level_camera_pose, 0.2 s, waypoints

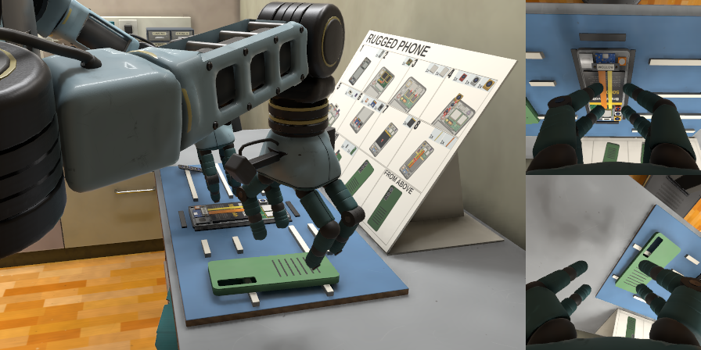R 43 268 484, 3 100 4, -70 -1 72, 63, tips 19 -40 123, 19 39 123, -19 40 123, -19 -39 122. L -61 324 775, 18 98 5, -25 0 97, 25, tips 18 20 131, 19 -21 131, -19 -21 131, -19 20 131. Base. Camera 384, 1 36 93, 100 -2 0
R511567371503600504430499572063t500500500i500500500m500500500r500500500 L485581444518598505475500597025t500500500i500500500m500500500r500500500 B500500500

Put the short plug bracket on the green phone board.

R511567371503600504430500572063 L495581456518598505476500597026
